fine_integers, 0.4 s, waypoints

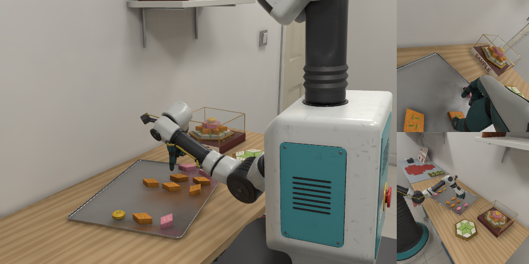R 586 -471 62, 8 7 -99, 39 -92 -4, 29, tips 15 17 125, 15 77 126, 6 44 74, -10 40 66, -21 39 59. Base. Camera -117 653 610, 45 -84 -32, -88 -47 -2
58574,-47095,6153,-30224,-6032,-1451,2869,1481,1663,12476,1488,7712,12587,620,4352,7398,-977,3986,6599,-2099,3879,5930,0,0,0

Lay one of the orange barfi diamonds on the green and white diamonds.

62686,-39161,5031,-30349,-8071,-83,2877,1487,1652,12476,1486,7701,12584,619,4343,7377,-983,3979,6603,-2065,3884,5930,0,13,1
